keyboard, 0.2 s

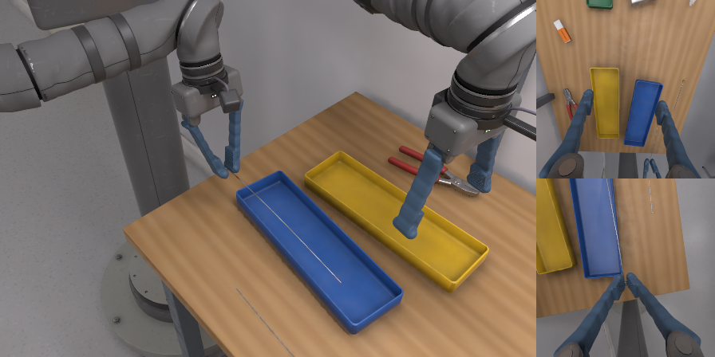R -80 595 622, 13 98 -18, -79 0 -62, 5. L 218 497 449, 0 100 1, -83 0 -56, 120. Camera 691, -1 71 71, 100 2 0

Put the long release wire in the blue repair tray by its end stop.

R> d31 f1 w3 e2
